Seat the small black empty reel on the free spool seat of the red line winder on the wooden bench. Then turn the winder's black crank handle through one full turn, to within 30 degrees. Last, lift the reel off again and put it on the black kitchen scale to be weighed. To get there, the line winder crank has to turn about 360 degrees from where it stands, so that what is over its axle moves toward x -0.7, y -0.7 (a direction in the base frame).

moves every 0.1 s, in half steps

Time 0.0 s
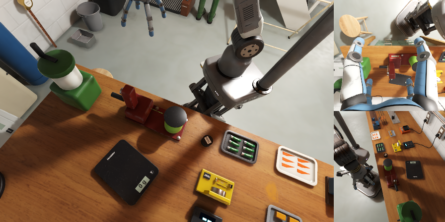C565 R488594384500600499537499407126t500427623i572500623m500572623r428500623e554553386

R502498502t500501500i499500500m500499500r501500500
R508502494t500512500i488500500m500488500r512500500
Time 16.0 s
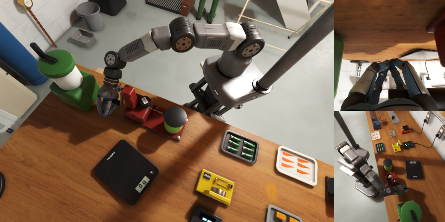C565 R442663326472563428547444432000t500495624i509500624m500506624r492500625e521602376

R490434469t500506497r510500495
R499422486
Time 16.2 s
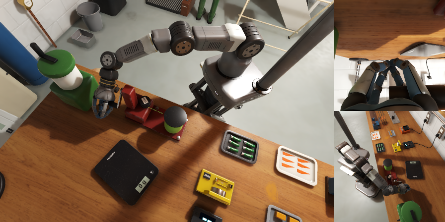C565 R440658322472563428548444433000t500495624i509500624m500506624r492500625e522603375

R508416504t500505497r509500495
R513416513
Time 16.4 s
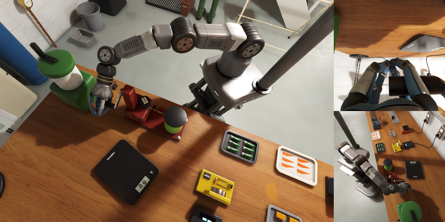C565 R440651322472563428548444432000t500495624i509500624m500506624r492500625e523598375

R513418519
R513422523
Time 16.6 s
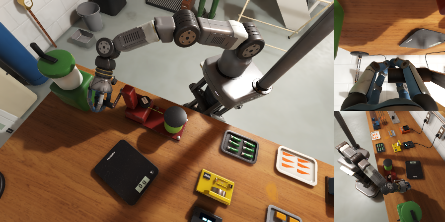C565 R441644323472563428548444432000t500495624i510500624m500506624r492500625e524592376

R518424529
R520428535r509500496
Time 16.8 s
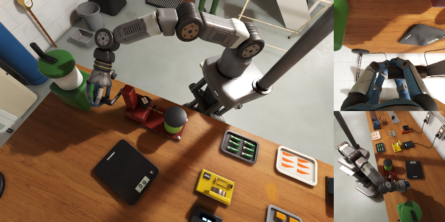C565 R442637326472564428548444432000t500495624i511500624m500506624r492500625e526586377

R523438541t500509494i485500492m500487492r515500491
R527442548t500523483i467500475m500470475r533500473
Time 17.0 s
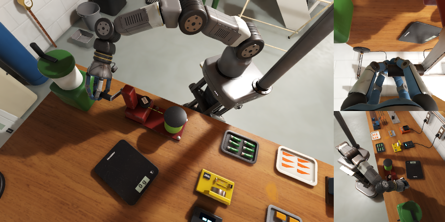C565 R444630330472564428548444432000t500494624i511500624m500505623r492500625e528581379

R531454556t500533470i457500456m500460455r543500452
R534468564t500534468i458500453m500459450r544500447
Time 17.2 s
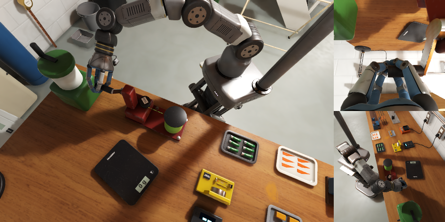C565 R446626335472564428547444432000t500496623i507500622m500504622r494500624e531576382

R536484566i460500456m500459451
R536500568r543500448
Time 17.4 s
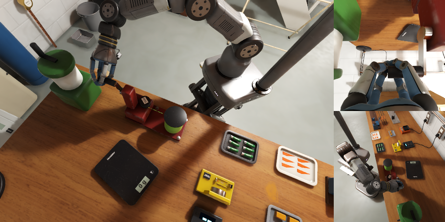C565 R449624341471563428547444432000t500496623i506500622m500504622r494500624e533572384

R536516566i461500457
R534530564
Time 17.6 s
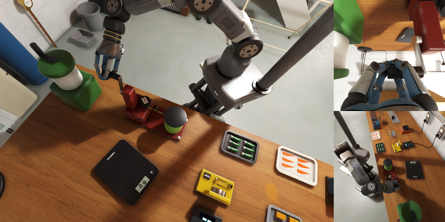C565 R451625347471564428547444432000t500496623i506500622m500504622r494500624e535570387

R529544554
R525558543
